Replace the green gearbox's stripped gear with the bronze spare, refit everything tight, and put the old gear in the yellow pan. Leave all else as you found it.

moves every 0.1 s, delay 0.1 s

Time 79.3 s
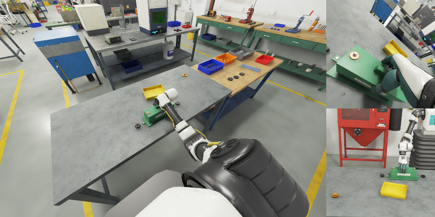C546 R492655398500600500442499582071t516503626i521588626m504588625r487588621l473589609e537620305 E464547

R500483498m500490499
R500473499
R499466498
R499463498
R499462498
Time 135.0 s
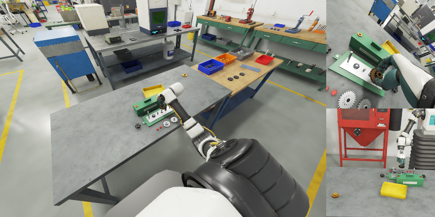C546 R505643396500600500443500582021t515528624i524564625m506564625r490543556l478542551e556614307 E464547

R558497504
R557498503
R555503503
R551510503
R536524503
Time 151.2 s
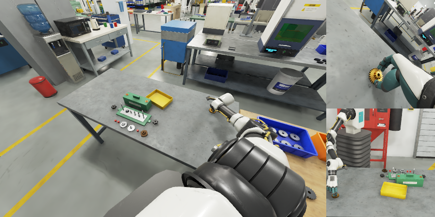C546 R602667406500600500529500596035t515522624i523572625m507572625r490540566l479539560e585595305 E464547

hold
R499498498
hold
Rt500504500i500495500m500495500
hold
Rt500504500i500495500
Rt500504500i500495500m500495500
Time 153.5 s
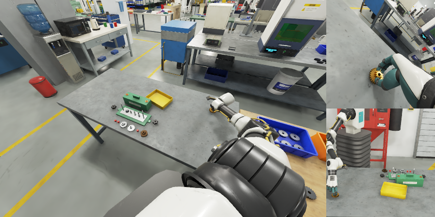C547 R601664406500600500529500596019t515529624i524563625m507563625r490541558l479540552e589590304 E464547

R459475494500497500500
R447480493500497500500
R441484493500497500500t501513497r500501499l500501499
R441485494500497500500
R442485494499497500500
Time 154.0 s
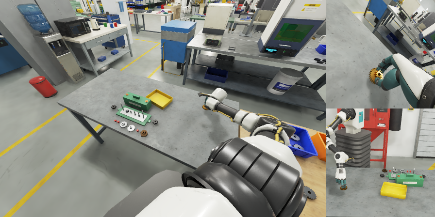C546 R579654404500600501525499597019t515529624i524563625m507563625r490542557l478542551e592588302 E464547

R442486493499497500500
R442486494500497500500
R441486494500497501500
R441486494500497501500
R441486494500497500500
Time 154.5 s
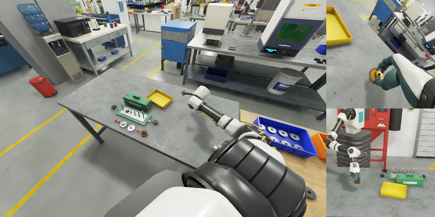C546 R550648401500600500520500598019t515529624i524563625m507563625r490542556l478542551e577605303 E464547

R442486494500497500500
R441486494500496500500
R441486494500496500500
R442486493500497500500
R443486493500497500500
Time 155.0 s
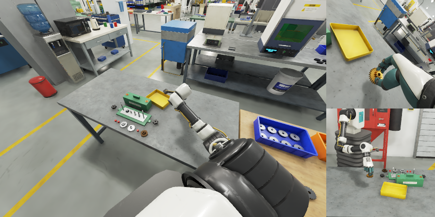C546 R522642399500600500514500599019t515529624i524563625m507563625r490542556l478542551e548618305 E464547

R443486493500497500500
R443486494500497500500
R446487494500497500500
R457489495
R471492495500499500500
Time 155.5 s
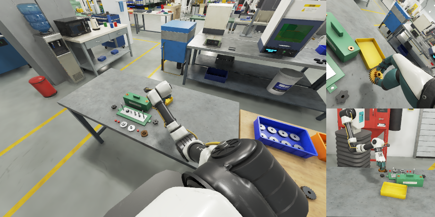C546 R495637397500600500510500600019t516529624i524563625m507563625r490542556l478542551e521620304 E464547

R486494497
hold
hold
hold
R499498498
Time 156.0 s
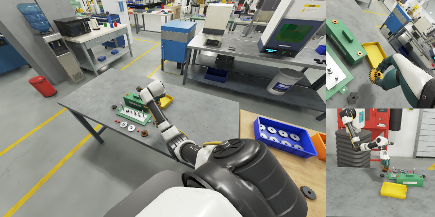C546 R489635396500600500509500600019t516529624i524563625m507563625r490542556l478542551e517619304 E464547

hold
B501502498
B503507495
B506512491
B508516488
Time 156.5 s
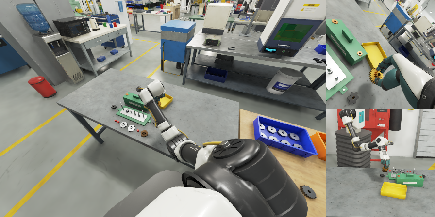C547 R489635396500600500509500600019t516529624i524563625m507563625r490542556l478542551e515619304 E464547

B511521484
B513525480
B516530477
B518534474
B519538470
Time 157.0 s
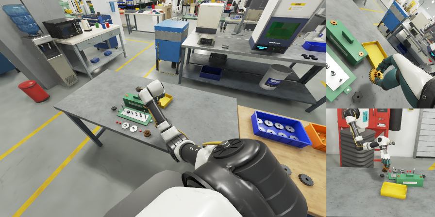C546 R489635396500600500509500600019t516529624i524563625m507563625r490542556l478542551e514619304 E464547

B522542467
B524544465
B526548462
B527551460
B529555458
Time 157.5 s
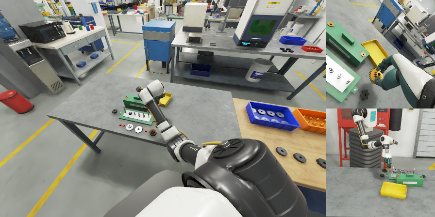C546 R489635396500600500509500600019t516529624i524563625m507563625r490542556l478542551e514619303 E464547

B530557456
B532558454
B534561452
B534562451
B534563450
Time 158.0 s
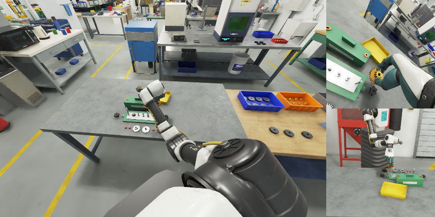C546 R489635396500600500509500600019t516529624i524563625m507563625r490542556l478542551e514619304 E464547

B535564449
B536565449
B536565449
B536565449
B535564450
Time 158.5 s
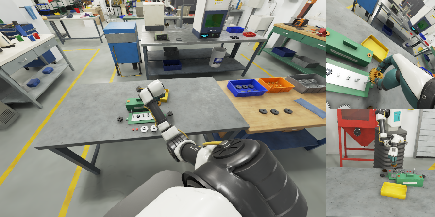C546 R489635396500600500509500600019t516529624i524563625m507563625r490542556l478542551e514619304 E464547

B534563450
B534561451
B533560452
B532560453
B531557455
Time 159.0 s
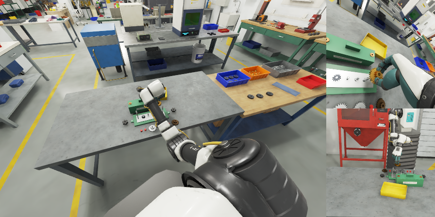C546 R490635396500600500509500600019t516529624i524563625m507563625r490542556l478542551e515619304 E464547

B530555457
B528552460
B526548462
B524545464
Rt499513496i499494498r500501499 B522542467
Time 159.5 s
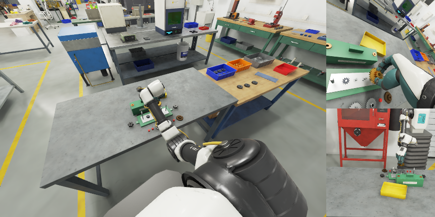C546 R490635396500600500509500600019t516529624i524563625m507563625r490542556l478542551e516619304 E464547

B520539470
B518535473
B515530477
B513526480
B511522483
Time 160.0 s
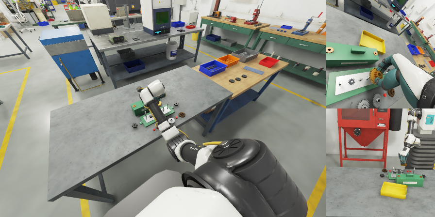C546 R490635396500600500509500600019t515529624i524563625m507563625r490543556l478542551e517619304 E464547

Rt501513496m499493496 B509517487
B507512490
B504507494
hold
hold
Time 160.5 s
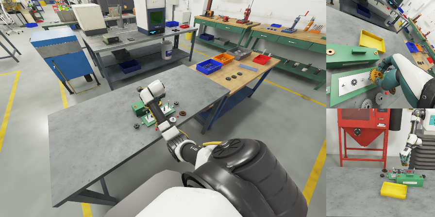C546 R490635396500600500509500600019t515529624i524563625m506563625r490543556l478542551e518619304 E464547

hold
R499493498
R497491498500499500500
R496498498500493500500
R497511497500486500500
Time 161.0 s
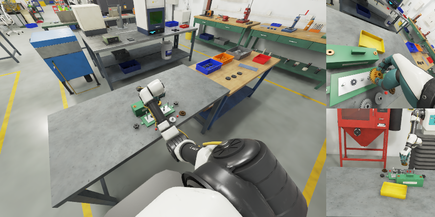C546 R489634396500600500508500600019t515529624i524563625m506563624r490543556l478542551e517619305 E464547

R498522496500479500500
R497526496501474500500
R496529496501472500500
R495528496500473501500
R495523497500478501500
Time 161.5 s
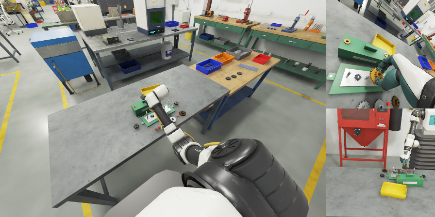C546 R487646395500600500469500595019t515529624i524563625m506563624r490543556l478542551e526622302 E464547

R496517498500483501500
R498508498501490500500
hold
hold
hold
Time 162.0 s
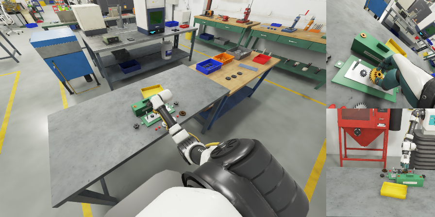C546 R486653394500600500450500587019t515529624i524563625m506563624r490543556l478542551e529622302 E464547

hold
hold
R501498499
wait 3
R499500499499496501500
R499504499499492502500
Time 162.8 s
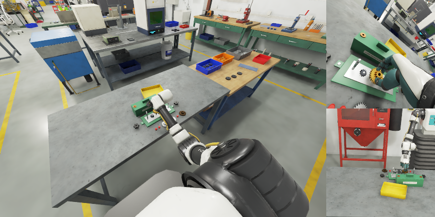C546 R486653394500600500450500587019t515529624i524563625m506563624r490543556l478542551e530622302 E464547

R499506499499491501500
R499506498500493501500
R499504499500496501500
R500503498
R500501499m500494498
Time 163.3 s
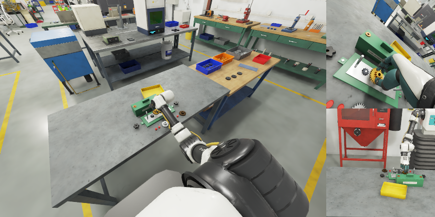C546 R486657395498600499441500580019t515529624i524563625m506562624r490543556l478542551e532621303 E464547

hold
hold
R499499499
R499498499
R498496499
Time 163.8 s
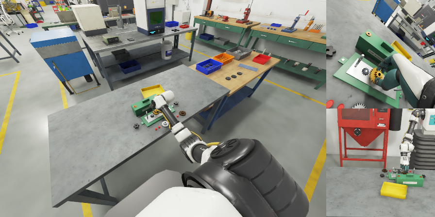C546 R486657395498600498441500580019t515529624i524563625m506563625r490543556l478542551e532621304 E464547

hold
hold
R499498499
R500499499
R501499498
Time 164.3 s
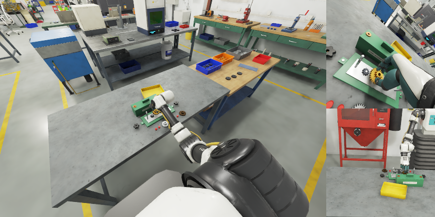C546 R486657395498600499441500580019t515529624i524563625m506563625r490543556l478542551e531621304 E464547

hold
hold
hold
R500501499
R500504499
R500507498
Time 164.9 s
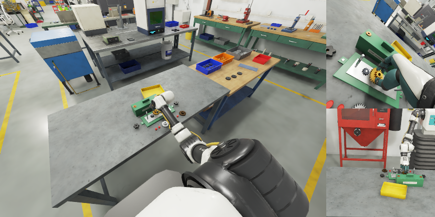C546 R486658395498600499441500580019t515529624i524563625m506563625r490543556l478542551e532621303 E464547

R500507498
R499507498
R499506499
R500503498
hold
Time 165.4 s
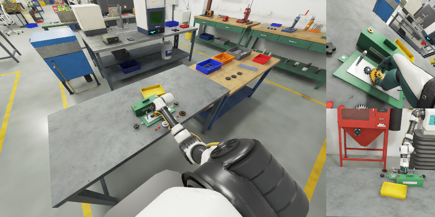C546 R486663395498600498441500580019t515529624i524563625m506563625r490543556l478542551e531622303 E464547

Rt501513497i498493498
R500498499
hold
Rt501507498i500496499m500497499
Rt500500499i501500500m500499500
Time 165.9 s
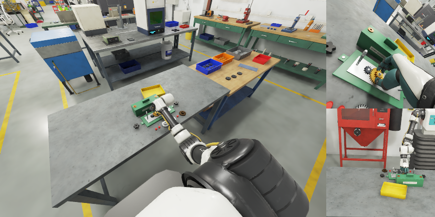C546 R486663395498600499441500580019t515529624i523563625m506563625r490543556l478542551e531622303 E464547

Rt500498500i500502500m500502500
Rt500496500i500504500m500504500
Rt500494500i500508500m500508500r500499502l500499501
Rt500493500i500508500m500508500r500498506l501497503
Rt500497500i500505500m500505500r500499504l500498504
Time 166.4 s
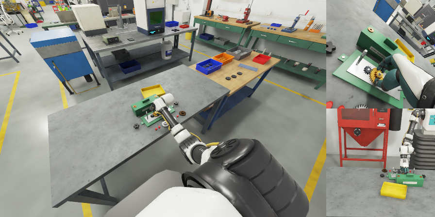C546 R486663395498600499441500580030t515524624i524569625m506569625r490542557l478542551e531622303 E464547

Rr500498504l501498506
Ri500499500r500499505
Rl501500504
Rr500501503l500500502
Rr500500502l500500502
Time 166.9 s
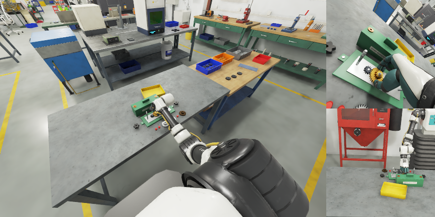C546 R486663395498600499441500580035t515522624i524572625m506572625r490540564l479539558e531622303 E464547

hold
Rr500500501
R499491499
R499483497
R500475490
R501473479500500499500
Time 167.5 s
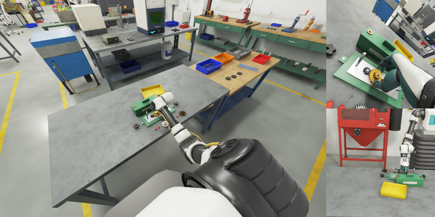C546 R486658393498600499441500580035t515522624i524571625m506572625r490540566l479539560e532622302 E464547

R501479463
R501487450501500499500
R501497443
R501503443500500499500
R501516453
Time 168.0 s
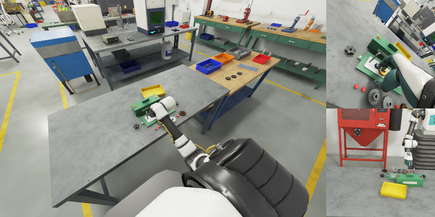C546 R486653371499600500441499581035t515522624i524571625m506572625r490540566l479539560e537629285 E464547

R500527466
R500529482500500499500
R499524493
R499513498
R499505499
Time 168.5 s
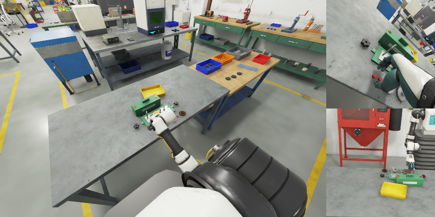C546 R487664362500600500441500581035t515522624i524571625m506572625r490540566l479539560e537632274 E464547

hold
hold
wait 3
R499498501
hold
R499499500
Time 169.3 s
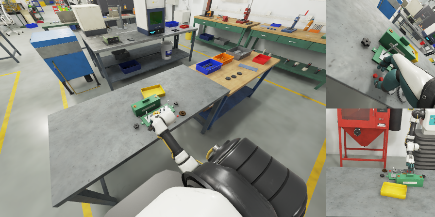C546 R487664363500600500441500581035t515522624i524571625m506572625r490540566l479539560e537631274 E464547

hold
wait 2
R499504499500501500500t500504500i500495500m501496500
R499509499
R499513499m500496500
R500512499t500499500i500499500m499500500
